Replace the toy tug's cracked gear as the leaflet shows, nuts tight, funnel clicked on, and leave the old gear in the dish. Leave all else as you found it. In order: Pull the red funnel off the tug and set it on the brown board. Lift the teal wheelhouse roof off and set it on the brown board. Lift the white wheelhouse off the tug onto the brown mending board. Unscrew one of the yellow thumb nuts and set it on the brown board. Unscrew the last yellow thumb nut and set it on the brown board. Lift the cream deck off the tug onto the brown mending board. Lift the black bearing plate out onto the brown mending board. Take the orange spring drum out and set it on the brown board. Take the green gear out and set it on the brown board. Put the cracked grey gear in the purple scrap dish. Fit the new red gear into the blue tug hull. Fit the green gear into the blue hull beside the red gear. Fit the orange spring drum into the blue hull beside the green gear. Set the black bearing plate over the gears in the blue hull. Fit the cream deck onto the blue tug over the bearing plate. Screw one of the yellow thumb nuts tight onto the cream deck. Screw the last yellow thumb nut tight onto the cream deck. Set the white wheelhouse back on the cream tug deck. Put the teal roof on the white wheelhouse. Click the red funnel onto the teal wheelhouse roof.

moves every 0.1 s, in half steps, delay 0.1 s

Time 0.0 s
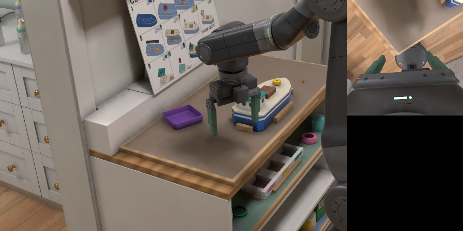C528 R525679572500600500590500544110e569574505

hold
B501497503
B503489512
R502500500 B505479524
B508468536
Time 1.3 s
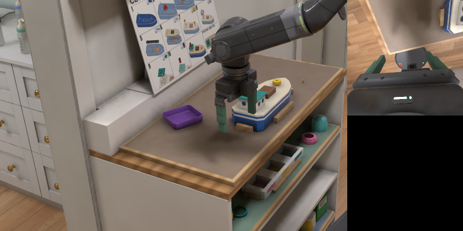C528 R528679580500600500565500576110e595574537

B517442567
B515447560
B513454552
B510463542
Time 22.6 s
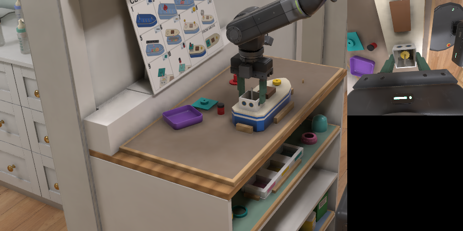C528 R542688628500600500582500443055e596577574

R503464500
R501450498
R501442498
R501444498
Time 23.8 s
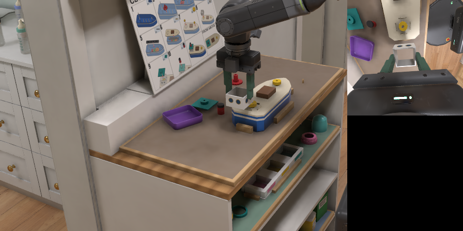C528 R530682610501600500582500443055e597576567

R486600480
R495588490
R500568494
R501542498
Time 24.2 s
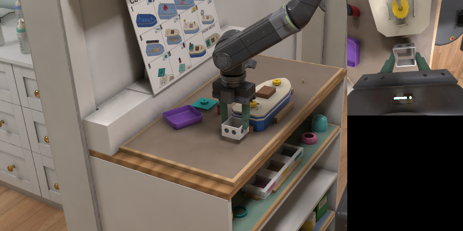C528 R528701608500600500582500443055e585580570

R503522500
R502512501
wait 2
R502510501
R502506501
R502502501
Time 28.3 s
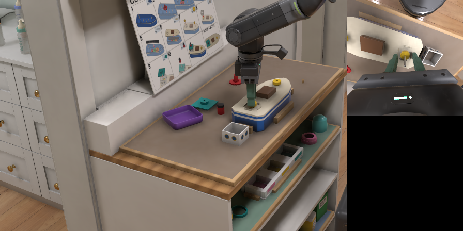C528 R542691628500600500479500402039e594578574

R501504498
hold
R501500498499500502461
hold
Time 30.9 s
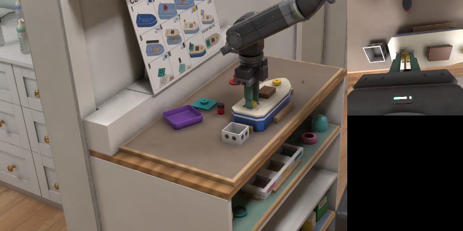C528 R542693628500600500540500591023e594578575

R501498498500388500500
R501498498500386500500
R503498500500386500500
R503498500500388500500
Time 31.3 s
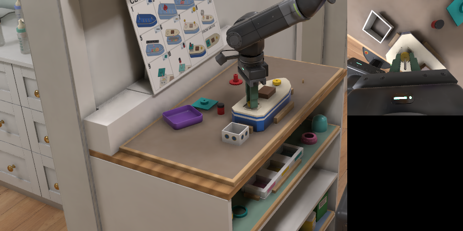C528 R542693628500600500459500591023e594578575

R501498498500388500500
R500498500500388500500
R500498500500386500500
R500498500500386500500
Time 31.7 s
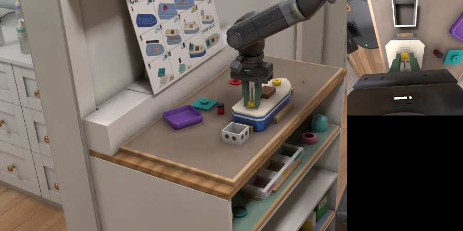C528 R542693628500600500405500532023e594578575

R503498500500388500500
R503498500500390500500
R500498500500398500500
R500498500500414500511
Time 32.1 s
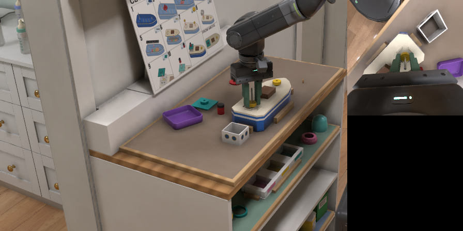C528 R542693628500600500411500454023e594578575

R500498500500448500500
hold
hold
R503500500500506500500
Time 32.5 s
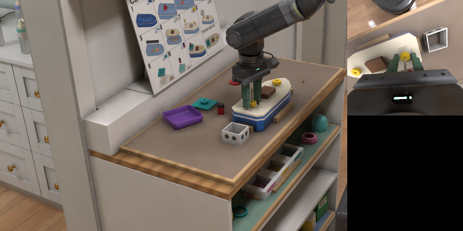C528 R542693628500600500424500435034e594578575

R501500498500534500500
R501500498500568500500
R501498498500592500500
R501498498500604500500
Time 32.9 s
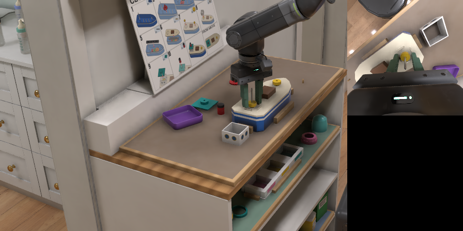C528 R542693628500600500404500473034e594578575

R501500498501610498500
R501500498501610498500
R501498498500610500500
R501498498500612500500
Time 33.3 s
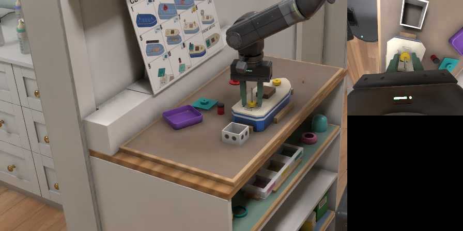C528 R542693628500600500409500542034e594578575

R501500498500612500500
R501500498500610500500
R501498498500610500500
R500498500500612500500
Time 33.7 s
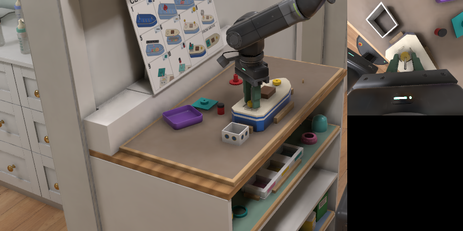C528 R543693628500600500479500598034e594578575

R500500500500612500500
R501500498500610500500
R501498498500610500500
R501498498500610500500
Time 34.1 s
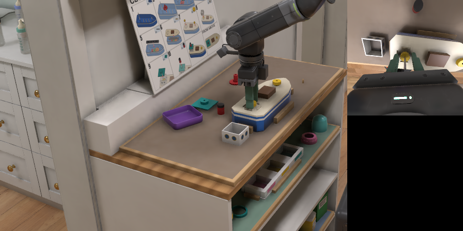C528 R542693628500600500548500588034e594578575

R501500498500610500500
R501500498500612500500
R501498498500612500500
R500498500500610500500
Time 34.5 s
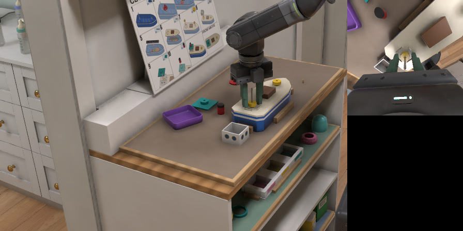C528 R542693628500600500599500514034e594578575

R500500500500610500500
R503500500500608500500
R503498500500600500500
R501498498500584500466
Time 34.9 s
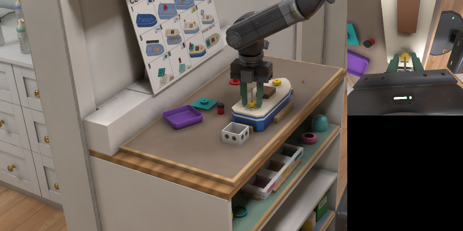C528 R543693628500600500580500440034e594578575

R501500498500550500500
R501500498
hold
hold
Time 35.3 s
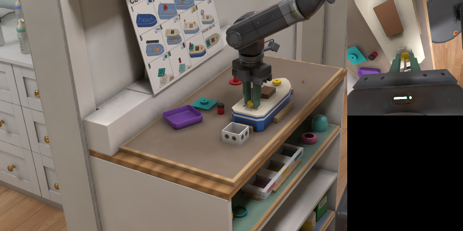C528 R543693628500600500565500424023e594578575

hold
R501498498500500500500
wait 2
R501498498500466500500
R501498498500430500500
R501498498500408500500
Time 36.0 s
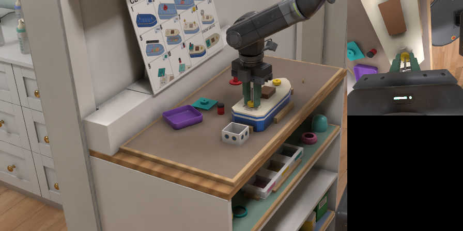C528 R543693628500600500582500442023e594578575

R501498498500396500500
R501498498500390500500
R501498498500390500500
R501498498500390500500
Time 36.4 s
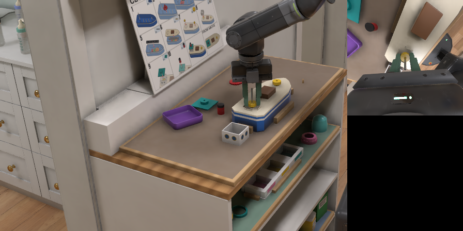C528 R542693628500600500599500517023e594578575

R501498498500388500500
R501498498500388500500
R501498498500390500500
R503498500500390500500
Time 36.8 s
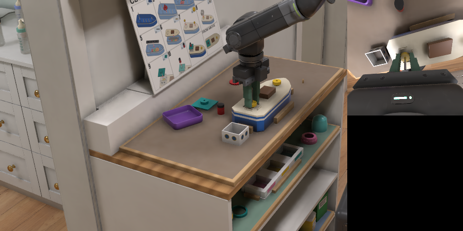C528 R542693628500600500555500584023e594578575

R503498500500388500500
R503498500500388500500
R503498500500390500500
R502498501500390500500
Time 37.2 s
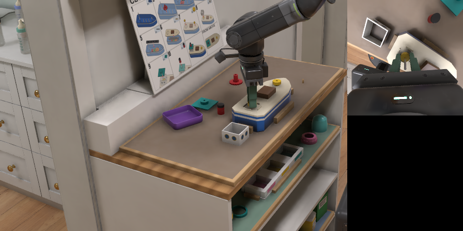C528 R542693628500600500476500597023e594578575

R502498501500388500500
R502498501500388500500
R502498501500390500500
R502498501500390500500
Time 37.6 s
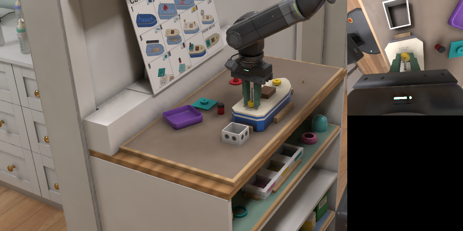C528 R542693628500600500413500549023e594578575

R502498501500388500500
R502498501502388501500
R502498501502392501500
R502498501500402500500
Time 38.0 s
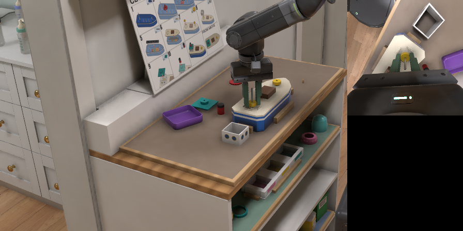C528 R542693628500600500402500479023e594578575

R500498500500416500511
R500498500499450502500
R500498500499482502500
hold
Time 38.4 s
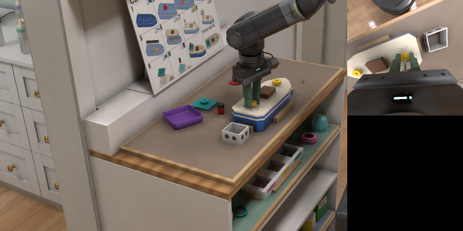C528 R542692628500600500424500435034e594578575

R501500498500506500500
R501500498500534500500
R501500498500566500500
R503498500500592500500
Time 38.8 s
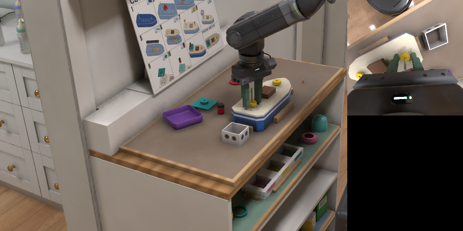C528 R542693628500600500410500456034e594578575

R501498498500604500500
R501498498500610500500
R500500500501612498500
R500500500501610498500
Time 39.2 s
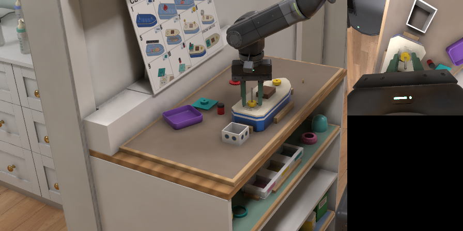C528 R543692628500600500406500533034e594578575

R501500498500610500500
R501498498500610500500
R501498498500612500500
R501498498500612500500
